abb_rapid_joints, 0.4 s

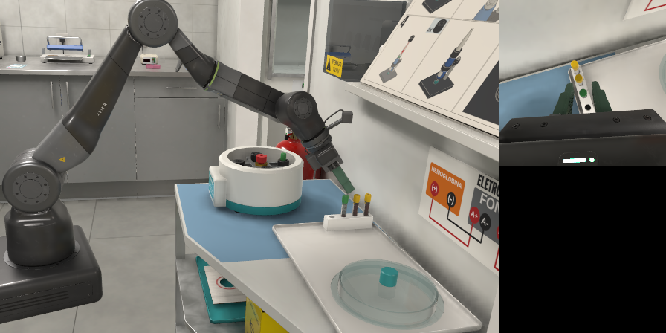R joints 14 43 71 -16 30 -156, 724 -262 119, 54 -28 -80, -45 -89 1, 29. Torso joints 407. Base. Camera -16 -1128 532, 45 83 -32, 88 -46 5
MoveAbsJ [14.0,43.4,70.6,-15.7,30.3,-156.4], vmax, fine, tool0;
g_MoveTo 29.1;
Set_torso [406.8];
Set_base [0.0,0.0,0.0];

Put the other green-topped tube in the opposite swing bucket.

MoveAbsJ [13.9,45.2,72.9,-18.1,26.5,-153.8], vmax, fine, tool0;
